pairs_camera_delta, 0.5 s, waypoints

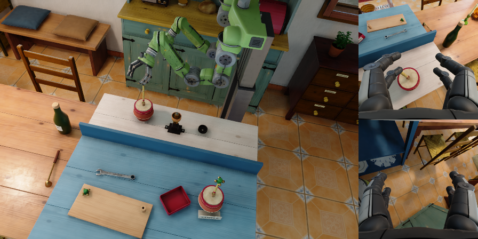R -154 -482 1928, -66 67 34, -72 -70 -1, 126, tips 18 -74 147, 18 74 147, -18 74 147, -18 -74 147. L -238 -228 1515, -52 85 8, -80 -52 31, 71, tips 18 43 146, 18 -44 147, -18 -44 146, -18 44 147. Base. Camera 1363, 9 -62 -78

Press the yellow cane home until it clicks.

R: position x=+1 y=+0 z=+0 rotation rx=+0.0 ry=-0.1 rz=+0.0 | L: position x=-5 y=+15 z=+14 rotation rx=+0.0 ry=+0.0 rz=+0.1 thumb thumb_x=+0 thumb_y=+0 thumb_z=+0 index index_x=+0 index_y=+0 index_z=+0 middle middle_x=+0 middle_y=+0 middle_z=+0 ring ring_x=+0 ring_y=+0 ring_z=+0 | base forward=+0 left=+0 turn_left=+0.0
